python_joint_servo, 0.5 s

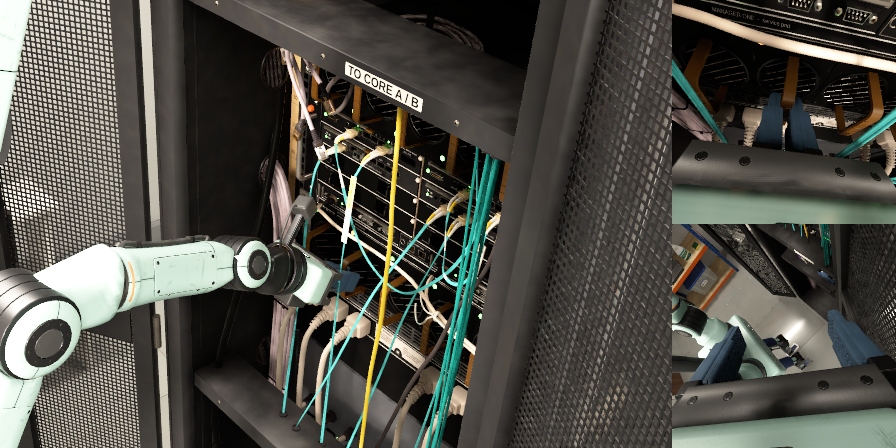R joints 10 -17 -10 90 28 97 112, 255 -258 148, 26 69 -67, 79 -55 -26, 94. L joints -43 23 -52 88 20 11 156, 608 231 43, 87 2 -50, 1 -100 -1, 11. Torso joints 335. Camera -164 -535 828, 59 60 -54, 74 -67 6
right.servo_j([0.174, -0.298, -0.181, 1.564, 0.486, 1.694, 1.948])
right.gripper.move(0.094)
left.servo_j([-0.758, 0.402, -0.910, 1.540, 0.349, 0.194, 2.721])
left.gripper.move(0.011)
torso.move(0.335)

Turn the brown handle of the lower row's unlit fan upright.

right.servo_j([0.174, -0.300, -0.181, 1.566, 0.486, 1.693, 1.948])
left.servo_j([-0.801, 0.366, -0.941, 1.576, 0.337, 0.196, 2.724])
left.gripper.move(0.036)
